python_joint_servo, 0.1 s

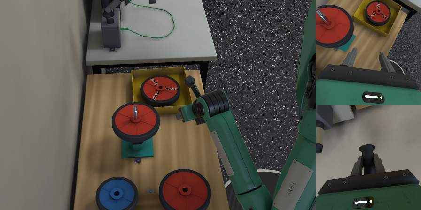R joints 96 34 -106 79 -110 38 -141, 835 -169 379, 68 25 -69, -34 94 1, 31. L joints 3 27 -27 135 -149 83 -1, 437 105 213, 42 -45 -79, -72 -69 0, 62. Torso joints 763. Camera 266 918 1125, 22 -65 -73, -94 -33 0
right.servo_j([1.676, 0.590, -1.841, 1.371, -1.917, 0.670, -2.464])
right.gripper.move(0.031)
left.servo_j([0.058, 0.473, -0.479, 2.349, -2.606, 1.444, -0.012])
left.gripper.move(0.062)
torso.move(0.763)

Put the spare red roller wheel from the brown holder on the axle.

right.servo_j([1.676, 0.590, -1.841, 1.372, -1.918, 0.670, -2.463])
right.gripper.move(0.000)
left.servo_j([-0.066, 0.583, -0.372, 2.388, -2.553, 1.360, -0.028])
